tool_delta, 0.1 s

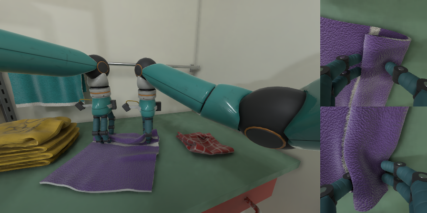R -44 206 369, -1 100 8, -14 -8 99, 24, tips 0 -22 145, 12 20 147, -12 20 146. L -190 199 363, 1 100 8, -6 -8 100, 36, tips 0 27 145, 12 -26 146, -12 -26 146. Base. Head -14 14. Camera 1087, 0 24 97, 100 0 0

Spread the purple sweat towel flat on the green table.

R499507502500500500501t500500500i500500500m500500500 L500500500500500500499t500500500i500500500m500500500
